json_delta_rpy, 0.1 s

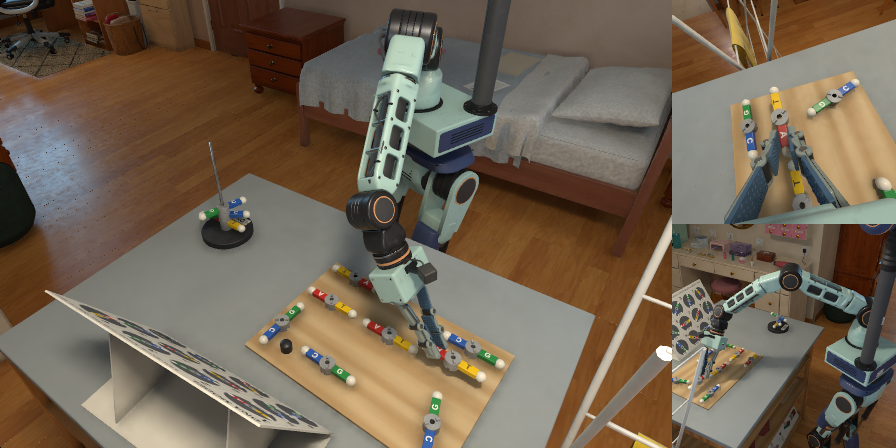R 448 565 909, -16 51 -85, 95 32 1, 15. Base. Camera 892 942 1641, -42 -66 -63, -84 55 -2

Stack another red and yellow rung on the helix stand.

{"arm": {"position": {"x": 6.8, "y": -15.6, "z": 14.4}, "rotation": {"roll": 0.0, "pitch": 0.0, "yaw": -1.3}, "grip": 0.00}}
